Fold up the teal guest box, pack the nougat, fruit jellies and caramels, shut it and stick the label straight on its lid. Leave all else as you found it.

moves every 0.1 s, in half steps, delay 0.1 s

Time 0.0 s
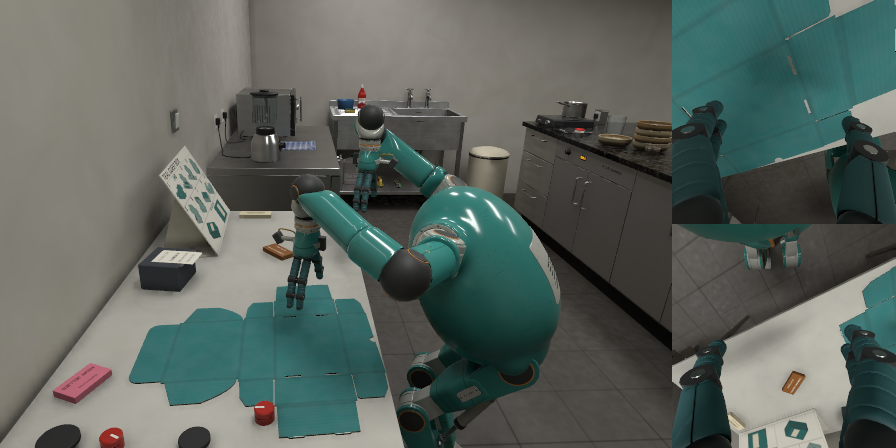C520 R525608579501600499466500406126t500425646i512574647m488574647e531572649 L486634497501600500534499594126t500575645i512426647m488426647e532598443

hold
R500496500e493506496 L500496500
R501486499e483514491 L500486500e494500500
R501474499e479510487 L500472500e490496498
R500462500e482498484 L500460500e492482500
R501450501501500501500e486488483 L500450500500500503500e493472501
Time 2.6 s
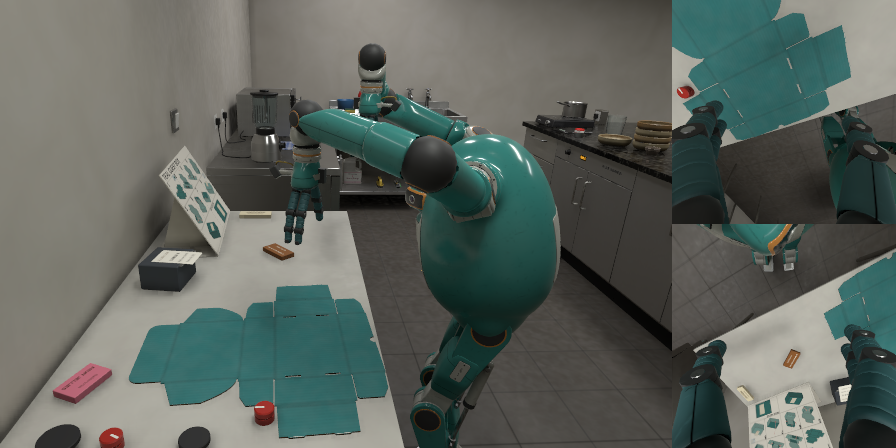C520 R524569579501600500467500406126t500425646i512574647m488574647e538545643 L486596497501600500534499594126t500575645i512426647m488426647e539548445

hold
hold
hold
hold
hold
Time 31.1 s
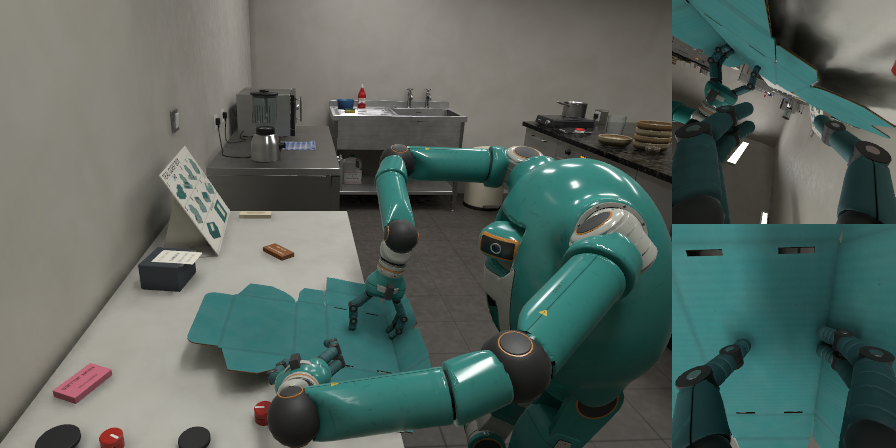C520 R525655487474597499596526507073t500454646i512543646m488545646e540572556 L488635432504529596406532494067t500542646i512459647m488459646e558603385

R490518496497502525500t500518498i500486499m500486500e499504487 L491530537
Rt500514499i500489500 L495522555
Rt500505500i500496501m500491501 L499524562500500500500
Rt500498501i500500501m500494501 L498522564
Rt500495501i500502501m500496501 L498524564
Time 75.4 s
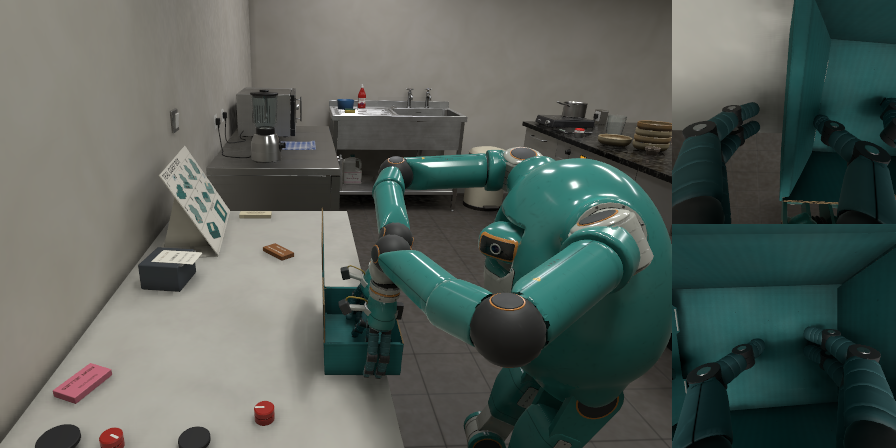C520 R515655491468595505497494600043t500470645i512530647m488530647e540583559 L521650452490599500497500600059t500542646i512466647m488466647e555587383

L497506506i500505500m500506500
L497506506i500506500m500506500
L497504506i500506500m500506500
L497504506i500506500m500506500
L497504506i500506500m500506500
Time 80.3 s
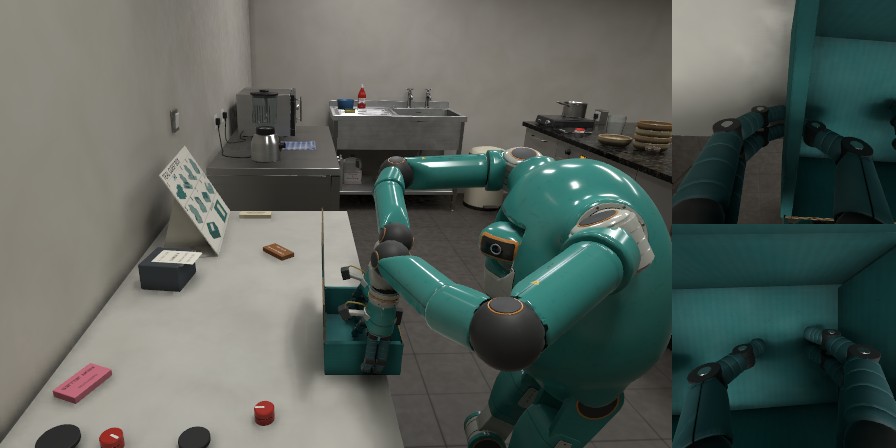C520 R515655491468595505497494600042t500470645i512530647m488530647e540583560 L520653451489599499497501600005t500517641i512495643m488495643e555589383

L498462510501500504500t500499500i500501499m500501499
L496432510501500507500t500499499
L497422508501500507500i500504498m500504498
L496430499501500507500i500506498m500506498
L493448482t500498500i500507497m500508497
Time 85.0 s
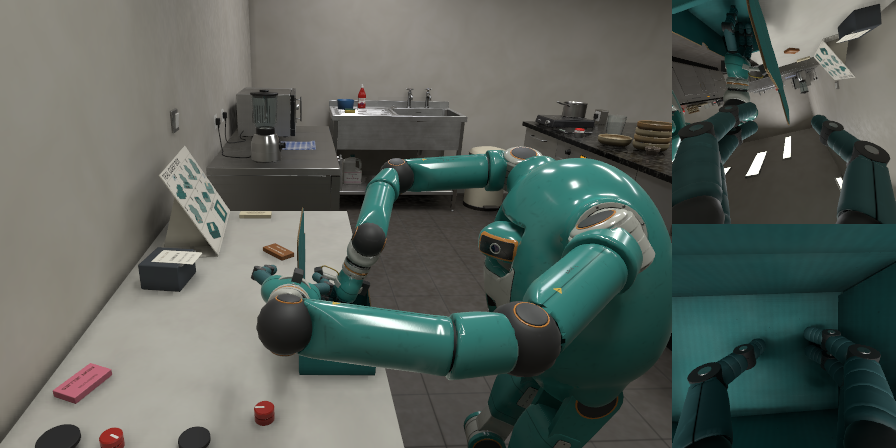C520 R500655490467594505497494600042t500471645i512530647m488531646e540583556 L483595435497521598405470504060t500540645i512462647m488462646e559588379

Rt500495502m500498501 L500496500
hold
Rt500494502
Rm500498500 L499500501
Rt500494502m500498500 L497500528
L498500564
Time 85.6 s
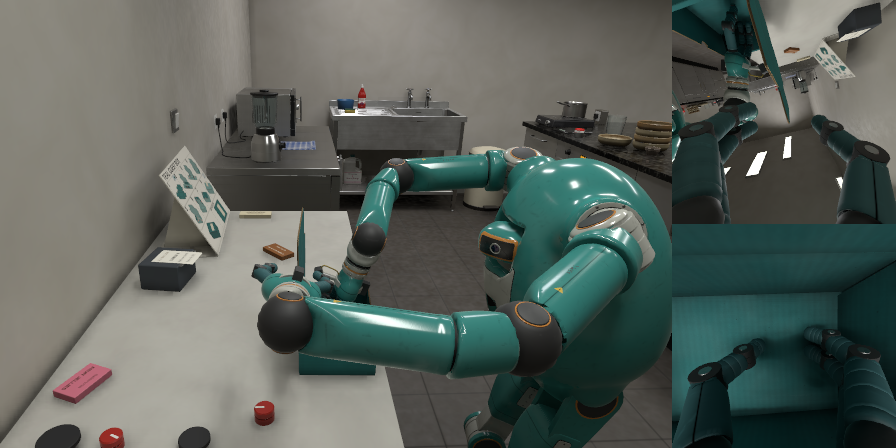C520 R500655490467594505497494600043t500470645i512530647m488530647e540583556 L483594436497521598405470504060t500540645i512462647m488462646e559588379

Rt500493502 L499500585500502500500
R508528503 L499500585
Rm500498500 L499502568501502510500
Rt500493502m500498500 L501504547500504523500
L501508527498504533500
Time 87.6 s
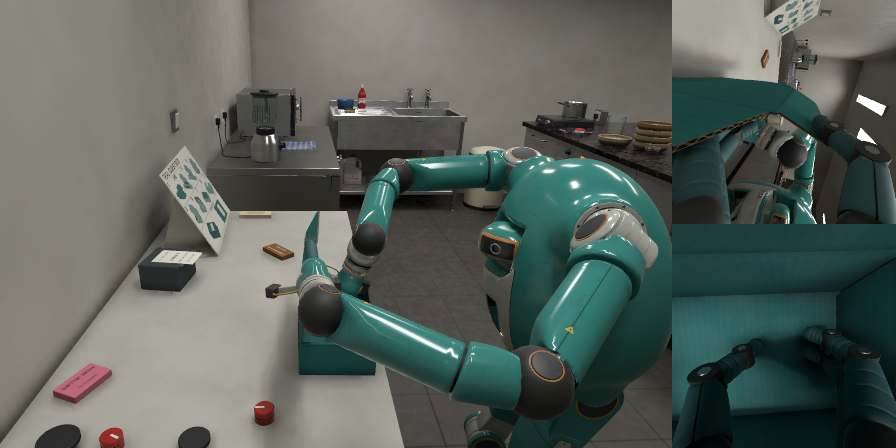C520 R500655491467594505498494600043t500469646i512530647m488529647e540583556 L490602458489517598502402517060t500541645i512465647m488462646e567605377

Rm500501500 L509544497492508541500t500497500i500495500
Rt500492501 L506558497494506534500t500496500i500492500
L500570500497502514500i500490500
L494570500500500492500t500493499i500490500
L509534486500498486500t500497499i500501500m500501500
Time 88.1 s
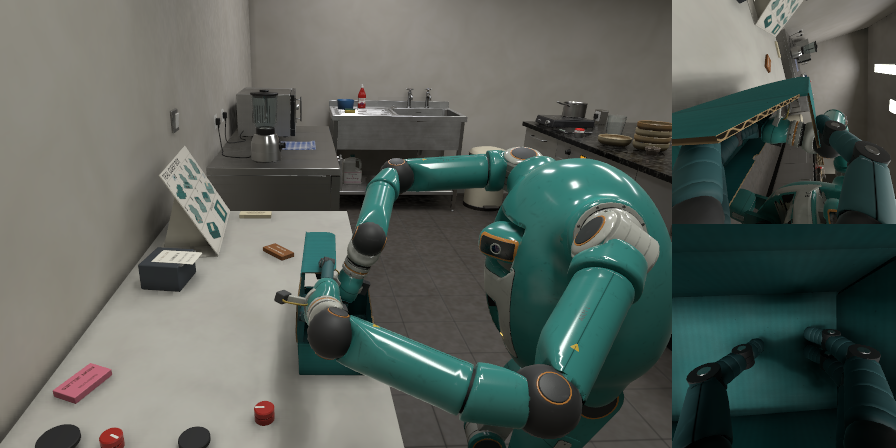C520 R500655491467594505498494600043t500469645i512530647m488529646e540583556 L492614457488517598527406519063t500543646i512464646m488462646e570614379

Rm500501501 L532488466t500493499i500508500m500505500
L529476435t500488499i500514499m500509499
R508528500t500493502m500502501 L510492410t500485498i500514498m500511498
L494506400500500494500t500499500i500493500m500496500
L490510404500498489500i500489501
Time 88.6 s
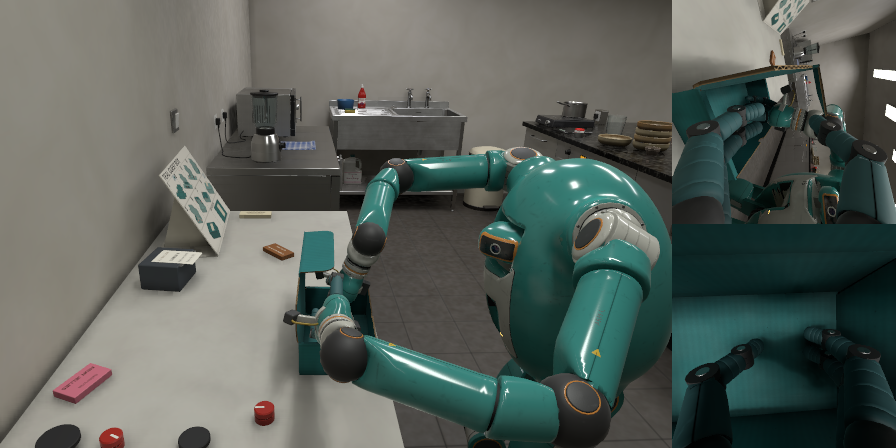C520 R500655491467594505498494600043t500469645i512530647m488529646e540583556 L497614442488518598522405520042t500532644i512474645m488471645e577610371

Rt500493502m500502501 L490510429499494479500
L492510460498490466500
L490510479496486453500
Rm500503501 L490510487498484446500
L489510491496482445500
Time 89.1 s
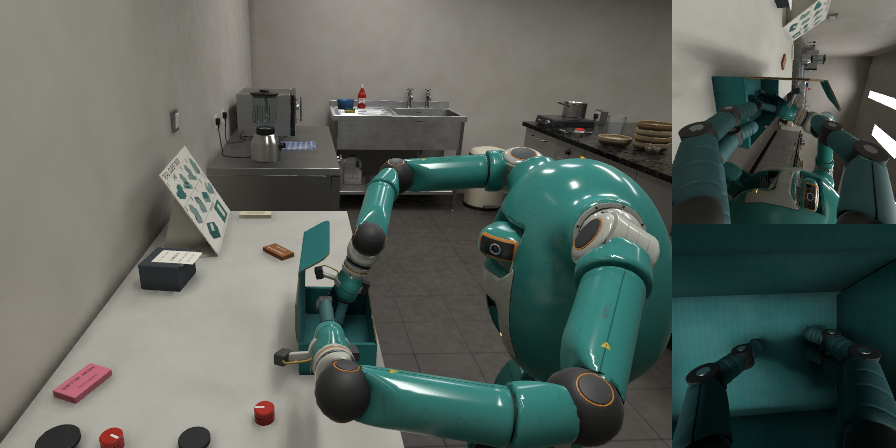C520 R500655491467594505498494600043t500469645i512530647m488529646e540583556 L494616428486523596490403522059t500539645i512462647m488462646e577604369

Rt500494502 L489512494496482445500
L490510496498482443500
L490510498497482442500
L490510501495482443500
L490510501496482445500
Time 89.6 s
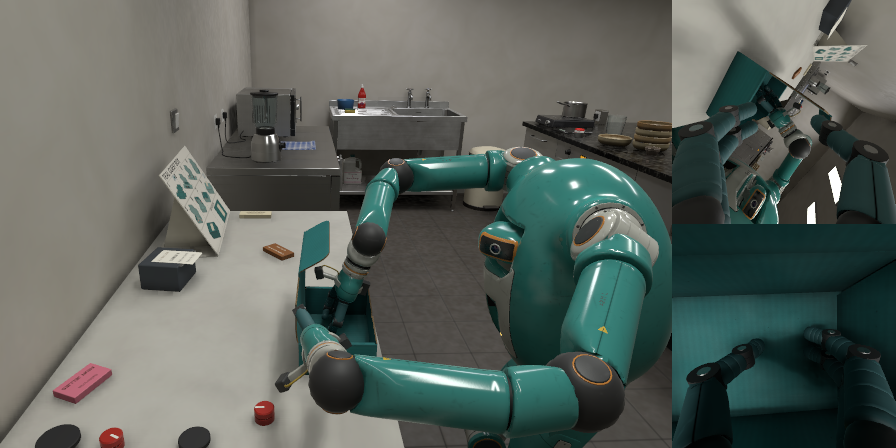C520 R500655491467594505498494600043t500470645i512530647m488530646e540583556 L492619427486535593438424519059t500539645i512462647m488462646e574597369

L490510501498482443500
Rt500493503 L490510501497482442500
L490510501495482443500
L489510500496482445500
Rt500493502m500502501 L490512501498482443500
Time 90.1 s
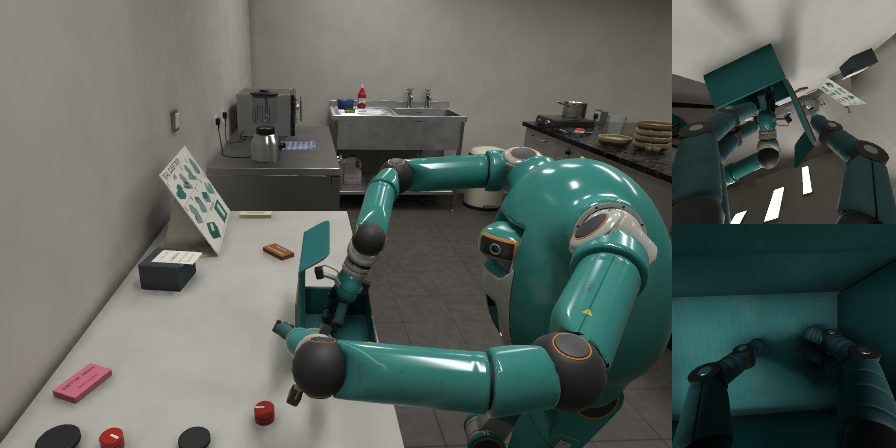C520 R500655490467594504498495600043t500470646i512530647m488530647e540583556 L490621427493544589406468508059t500539645i512462647m488462646e568593372

L489512503496484445500
L493508521498488463500e479488515
Rt500492501 L497504545
L501502552
L505502551
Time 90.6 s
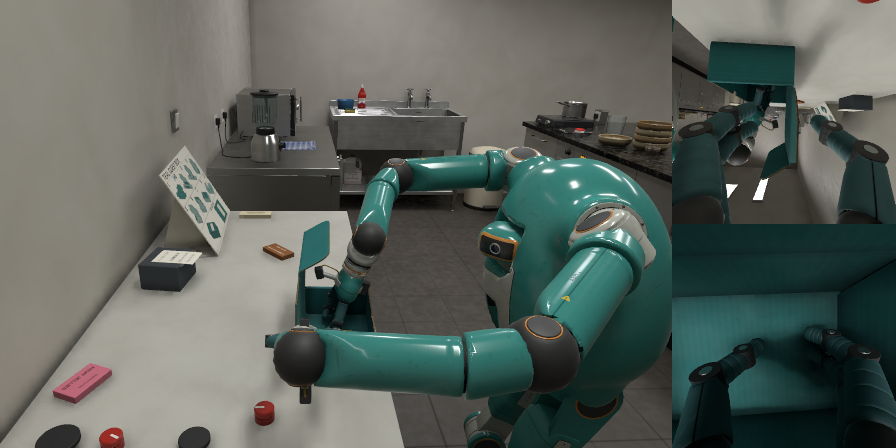C520 R500655491467594504498495600043t500470646i512530647m488530647e540583556 L489623434499547588400500499059t500539645i512462647m488462646e564591375

L522502534
L544502513
L552500505
L552500508
Rt500493502 L549500516
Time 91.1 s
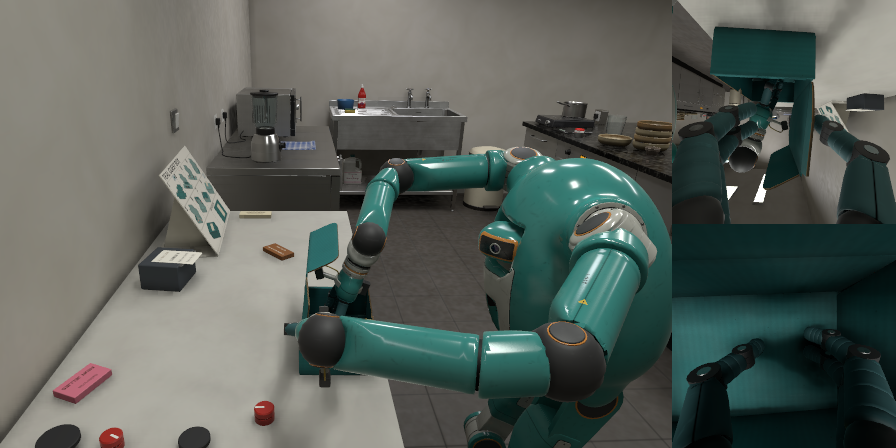C520 R500655491467594505498494600043t500470645i512530647m488530647e540583556 L498623440498547588400500498062t500541645i512462647m488462646e573589368

L544502525t500497500
L533500534t500496500
L523500541t500495500
L513500551500492500500
L503502561500478500500t500494500
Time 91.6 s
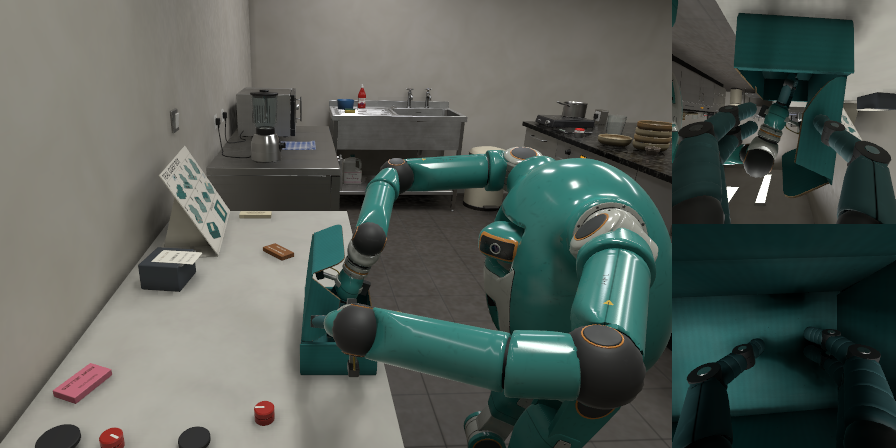C520 R500655490467594505497494600043t500470645i512530647m488530647e540583556 L508623448497547588400500497062t500542646i512462647m488462646e577587365

L492506564501468501500
L481510561501466501500
L465506553501472501500
L453502546501478501500
L447502535500482500500t500501500
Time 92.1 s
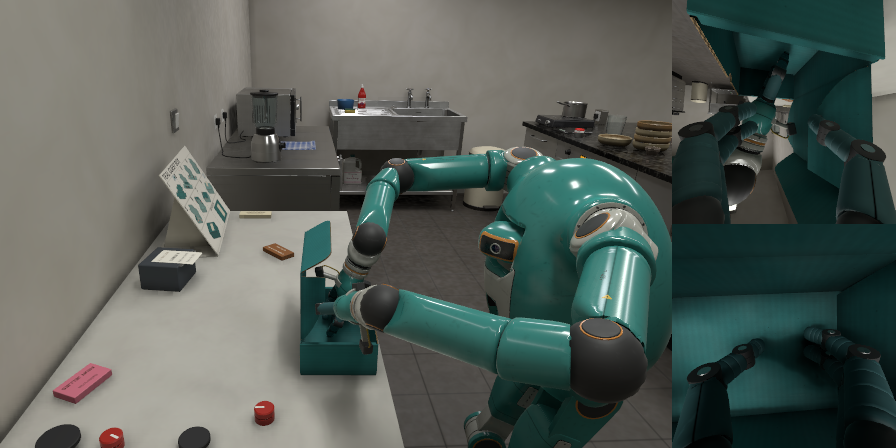C520 R500655490467594505497494600043t500470645i512530647m488530647e540583556 L503624464473547584405500470056t500536645i512462647m488462646e573585367

L447500523500486500500t500502500
L490498507497496497500t500503500
L545494489494508494500t500504500
L577492478493514493500t500504500
L579494478493516493500t500504500
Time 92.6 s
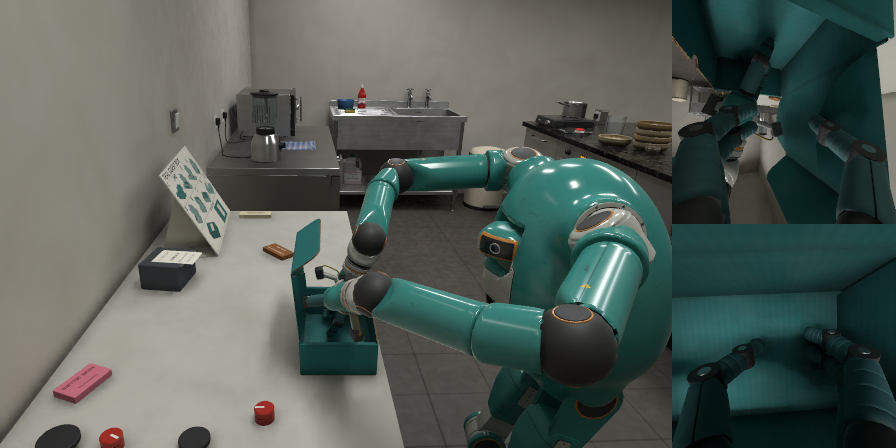C520 R500655491467594505497494600043t500470645i512530647m488530647e540583556 L503623467471550582406501466058t500537645i512462647m488462646e574581367

L552498488494512494500
L518500496t500501500
hold
Lt500499500
hold
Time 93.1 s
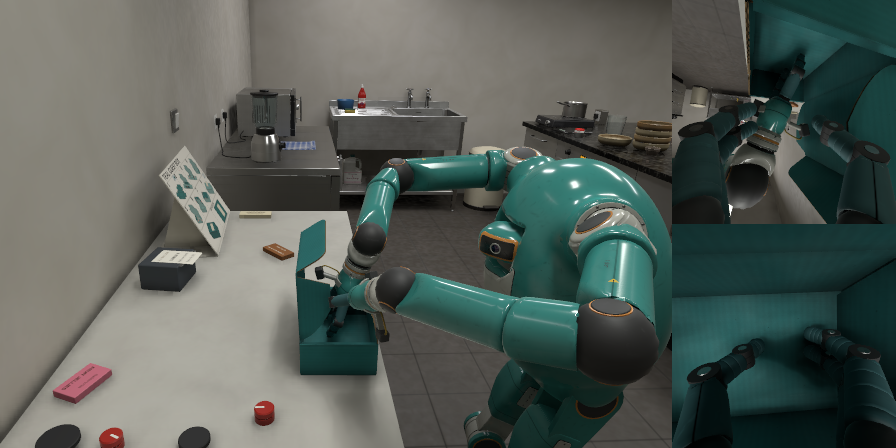C520 R500655491467594505497494600043t500470645i512530647m488530647e540583556 L512623464478553582404503473060t500539645i512462647m488462646e578579365

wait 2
L497504500
hold
Rt500492502 L497504500
Lt500500501
hold
R511516503506500500500 L497502500496506504500t500495500i500505500m500505500e494492503
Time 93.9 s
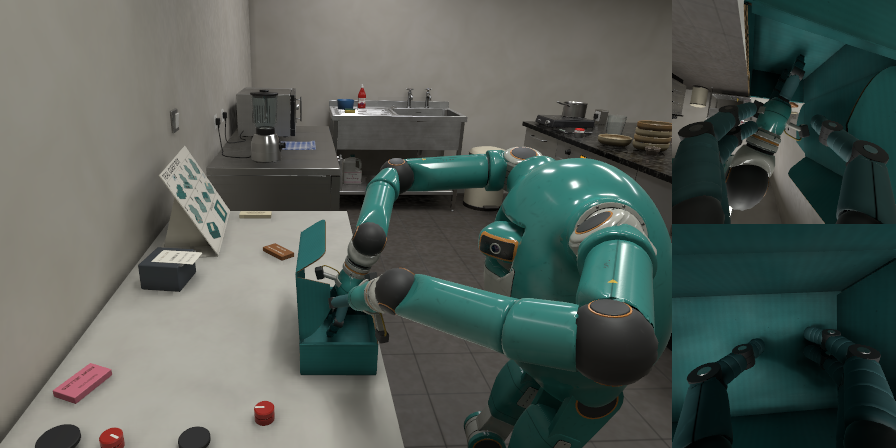C520 R500655491467594505497494600043t500470645i512530647m488530647e540583556 L512623464478553582404503473060t500539646i512462647m488462646e577579365

R525484500506502509500 L499502499481520512500
R540448495505500517500m500501500 L500500497469530519500t500495499i500505500
R545418495505500526500t500501500m500499499 L500500497466534522500t500495500i500505500m500505500
R552420499504500521500t500505499m500498499 L501504499466536522500t500494499i500504499
R552428508497504508500t500506499 L501506499464536521500t500486497i500510498m500510498
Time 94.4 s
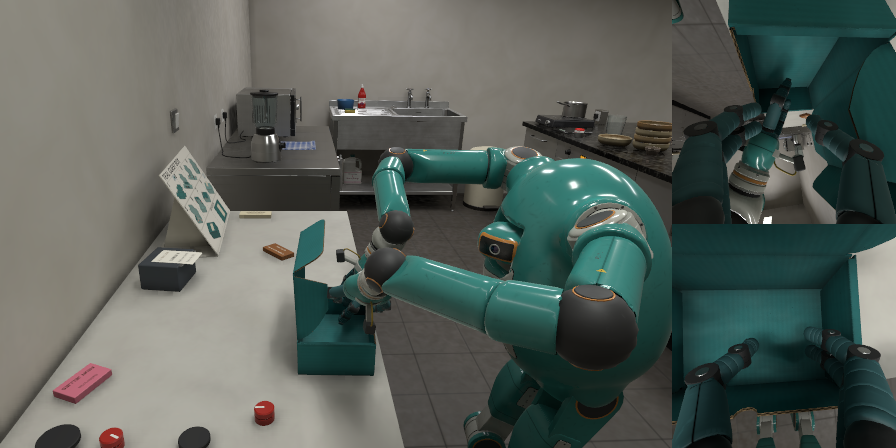C520 R511640490453588508499490600049t500465647i512530647m488531647e540573558 L513623463488570571402482501046t500531645i512469647m488469646e571575368

R541442522489514494500t500504499 L501506499466534519500t500480494i500515496m500515496
R518466538478524480500 L501506499466534522500t500503501i500499501m500500501
R499488551471528470500 L503506500466534522500i500495502m500495502
R492496555468530467500 L501504501466534522500
R492498555466532468500 L503504500466536519500
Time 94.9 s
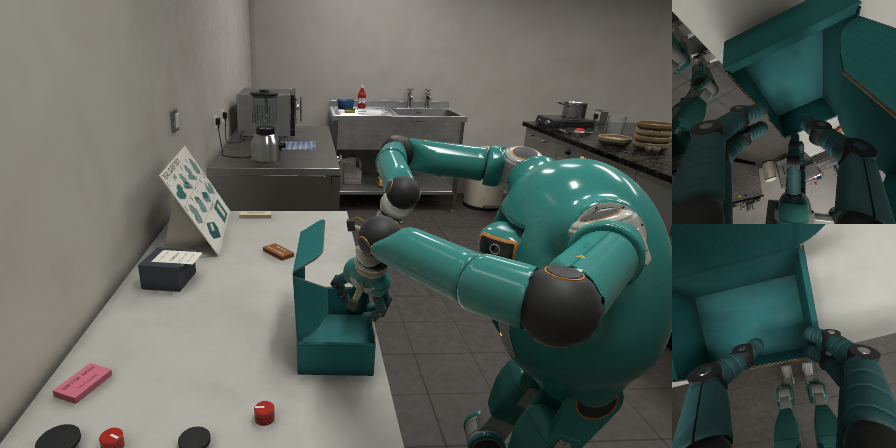C520 R516631501470595497521510597044t500468646i512530647m488530647e543572575 L513625463490587548415468541041t500529645i512471647m488472647e564571374

R494498554466532468500 L504506499464536521500
R494498554468532470500 L506506500466534522500
R492496555468532470500 L504506501466534522500
R492498552466530468500 L504506501466534522500
R489498549466530468500 L504506501466534522500
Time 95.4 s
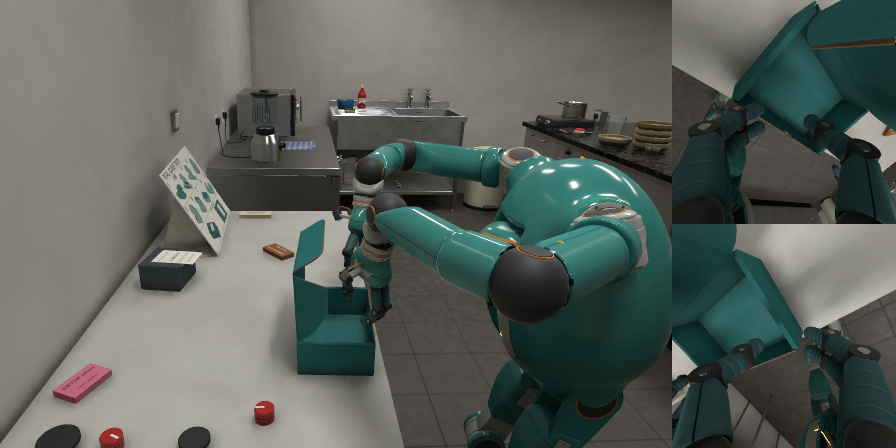C520 R515629514493596472554527580044t500468646i512530647m488530647e552578596 L514626462482596522442471576043t500531645i512471647m488471647e557568381

R487498546468532470500 L506506500466534522500
R482498542468532470500 L507506502467534521500
R480500539468530470500 L506508503467534521500e480486528
R478500535468530470500 L504508504466534522500
R477500534468530470500 L506508506466534522500
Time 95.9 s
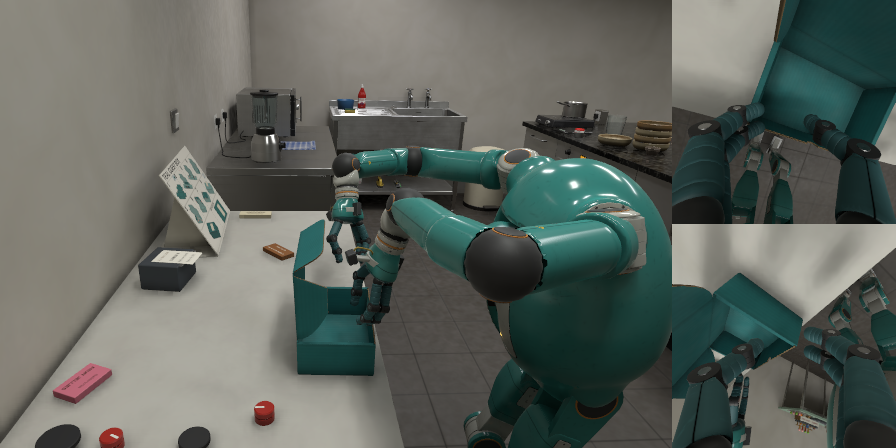C520 R510627525506583444582528550044t500468646i512530647m488530647e560586607 L515627461465594500475490596043t500531645i512471647m488471647e552565388

R473500532466532468500 L507510507466536522500
R471498528466532468500 L504514518469532519500
R471498525468532470500 L498526547480520511500
R469500525468530473500 L484542558490510504500
R463502525468530473500 L464560535497502500500
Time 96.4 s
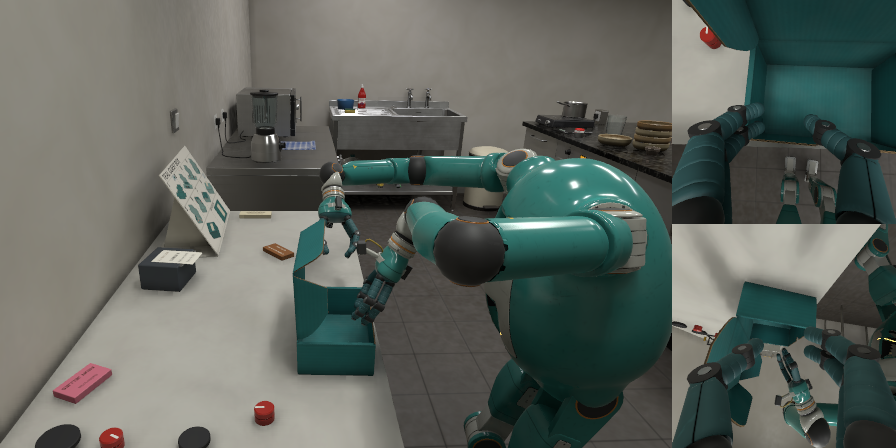C520 R501625532506559420598512516044t500468646i512530647m488530647e565594610 L514633470451586490499511599043t500531645i512471647m488471647e543568402

R449500516473526476500 L453572509503498492500
R426500499485516484500 L451574495504498482500
R425500489493506493500 L455570491505498476500
R459504490 L470558493505498479500
R489502497 L485546496503500486500e499518504
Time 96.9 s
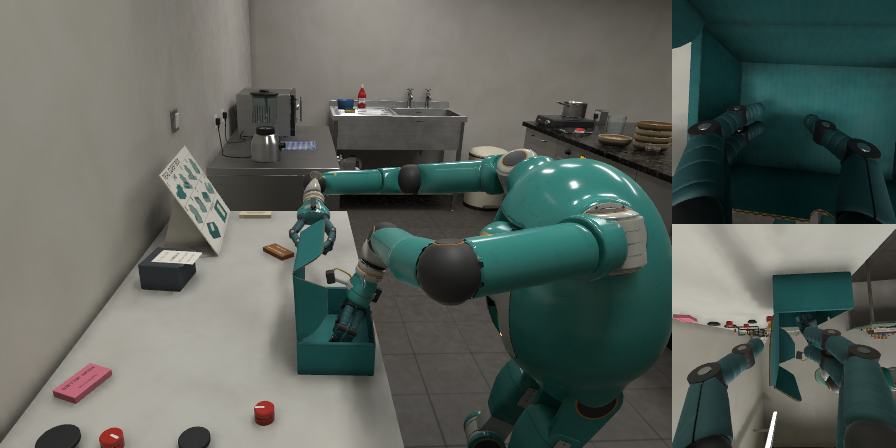C520 R485625533502547412600500502044t500468646i512530647m488530647e557598600 L503652470465593491498509600043t500531645i512471647m488471647e541579405

L493538498502500493500
L496528499501500496500
L497526494
Lt500503501
L500526494t500504502
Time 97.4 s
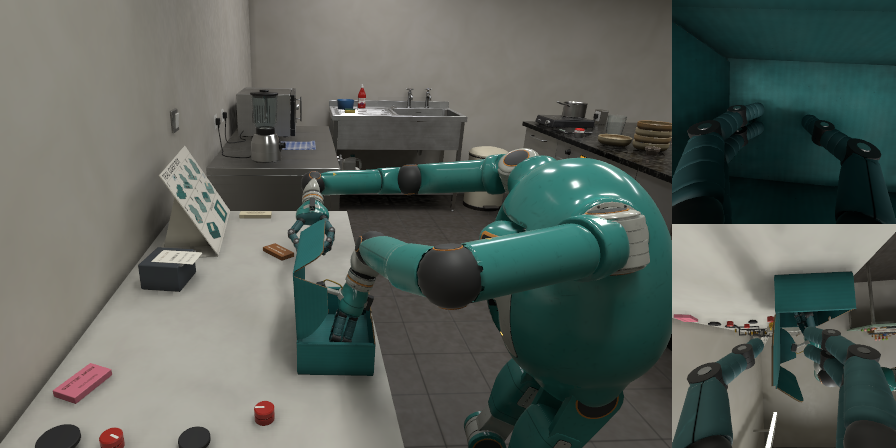C520 R486625533501547412600500502044t500468646i512530647m488530647e557597600 L502655471468595493500507600041t500528644i512471647m488470646e541580405

hold
Lt500505503
Lt500506503
R494496500
Lt500507503
Lt500508503
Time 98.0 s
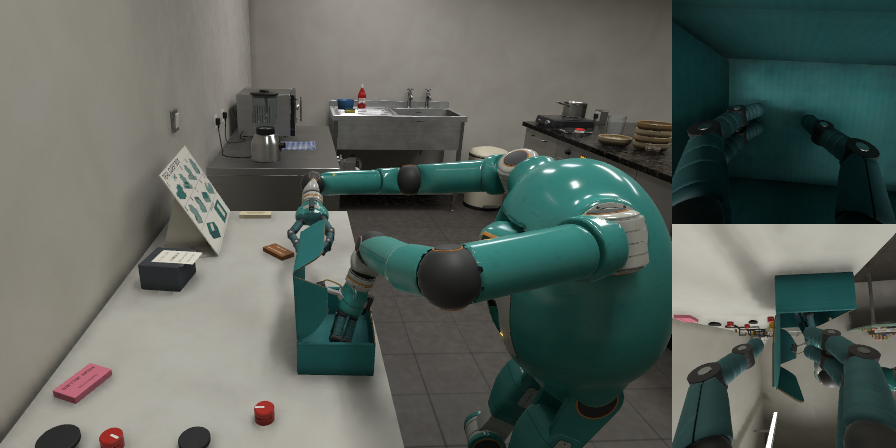C520 R486625533501547412600500502044t500468646i512530647m488530647e557597600 L502654471468595494500506600041t500528645i512471647m488469646e541580405

R496498499 Lt500509502
hold
Lt500510502m500502501
R495500477500502500500 Lm500501501
R494498450 Lt500510503
R497498442 Lt500510503
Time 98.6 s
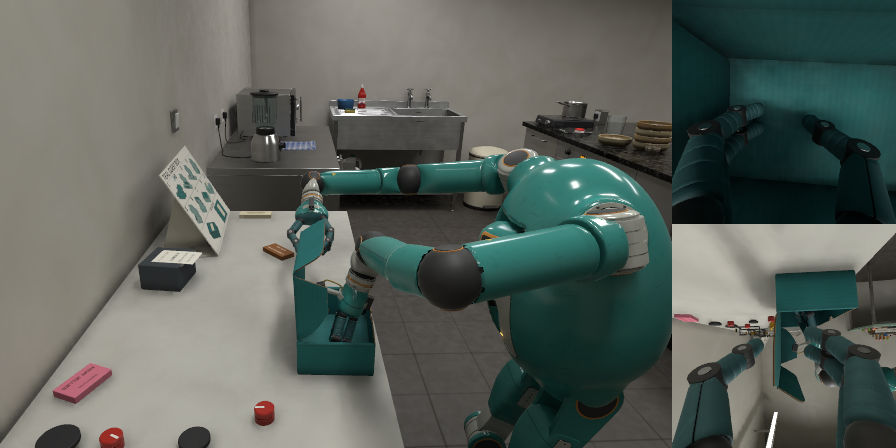C520 R485624530501547412600500501044t500468646i512530647m488530647e556598598 L502654471468595494500506600042t500529645i512471647m488470646e541580405

R502498448 Lt500511503
R520500466
R540500486e525498540 Lm500500501
R551500498500502500500e533496549 Lt500512502
R551500495
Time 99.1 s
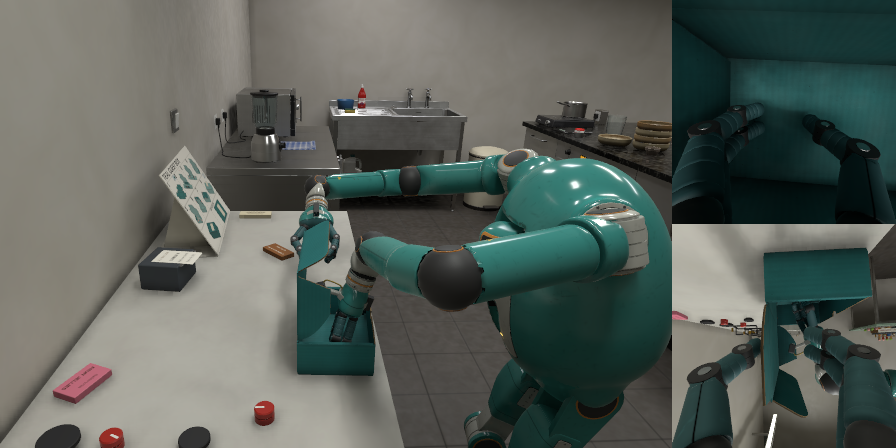C520 R492624520500547412600500500045t500467646i512530647m488530647e560598604 L502654470468595494500506600042t500529645i512471647m488471646e541580404

R545498486t500502499 Lm500499501
R541502477t500504499
R532502466t500506499 Lt500512503
R523500458 Lt500513503
R513500448500510500500t500507499 Lm500498501
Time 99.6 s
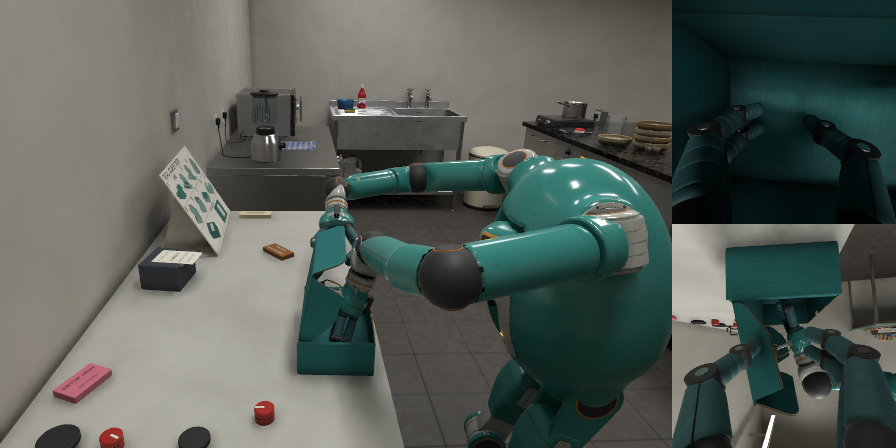C520 R504624515499547412600500499047t500466646i512530647m488530647e564598608 L502654470468595494500506600042t500530645i512471647m488471647e541580405

R504500438500522500500
R491506436500530500500t500505499
R477510439501534501500
R465506447500530500500 Lm500497501
R455502454499524501500t500499501
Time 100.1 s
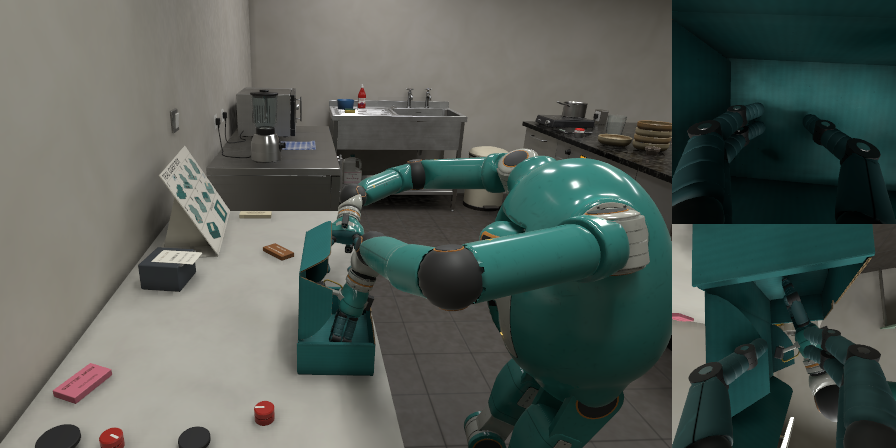C520 R503625499479547415597500476040t500473644i512530647m488530647e560593605 L502654470468595494500506600042t500530645i512471647m488471647e541580405

R448502464500518500500t500498501 Lt500513502
R442500475500514500500t500496501
R444492488500510500500t500496501 Lm500496501
R449480496t500495501 Lt500513502
R449486499t500495501
